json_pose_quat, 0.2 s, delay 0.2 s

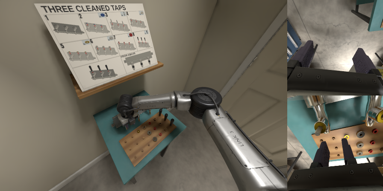R 544 -42 912, 1 0 -100, 31 -95 0, 32. L 356 353 1175, 0 0 -100, 0 -100 0, 94. Base. Head -19 44. Camera 238 -27 1426, 68 -23 -69, -32 -95 0
{"right": {"position": [0.544, -0.042, 0.912], "rotation": [0.002, -0.988, -0.157, -0.004], "gripper": 0.032}, "left": {"position": [0.356, 0.353, 1.175], "rotation": [0.000, 1.000, 0.001, 0.000], "gripper": 0.094}, "base": [0.000, 0.000, 0.000], "head": [-0.329, 0.767]}

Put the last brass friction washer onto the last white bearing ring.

{"right": {"position": [0.523, -0.085, 0.862], "rotation": [0.002, -0.988, -0.157, -0.002]}}
